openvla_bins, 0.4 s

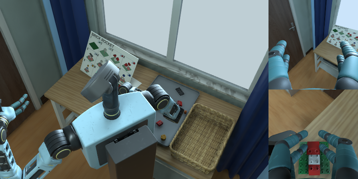R -183 132 1719, -60 61 51, -22 -75 63, 21, tips 19 -19 131, 19 19 131, -19 21 131, -19 -21 131. L -533 47 1209, -10 -56 82, 99 -3 10, 112, tips 19 66 131, 19 -66 131, -19 -66 131, -19 66 131. Base. Camera 1467, 0 -64 -76

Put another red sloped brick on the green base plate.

128 137 140 128 128 128 50 128 128 128 128 128 128 128 127 128 128 129 128 128 128 128 128 128 128 255 128 128 128 128 128 128 128 128 128 128 128 128 128 128 128
